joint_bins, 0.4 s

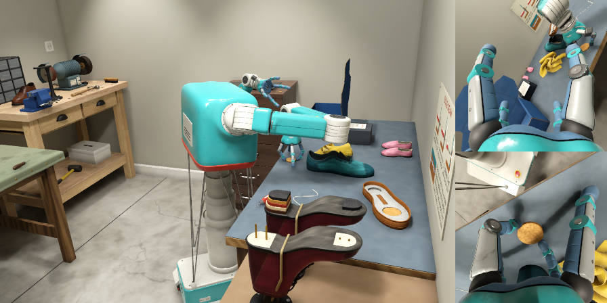R joints 77 43 -72 131 81 -91 123, 308 -115 11, 0 0 -100, 94 -35 0, 42, tips 0 -28 122, 89 0 115, 0 27 122, -88 0 114. L joints 23 41 13 137 -82 67 -111, 374 173 245, 33 -93 -16, -94 -31 -11, 126, tips 0 73 123, 73 0 123, 0 -73 123, -73 0 123. Torso joints 321. Base. Camera -372 -1543 668, 25 90 -36, 96 -29 -6

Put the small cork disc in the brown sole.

130 129 130 128 131 127 128 50 128 129 128 128 128 128 128 126 127 128 128 128 128 128 128 128 128 128 128 255 128 128 128 128 128 128 128 128 128 128 128 128 128 128 128 128
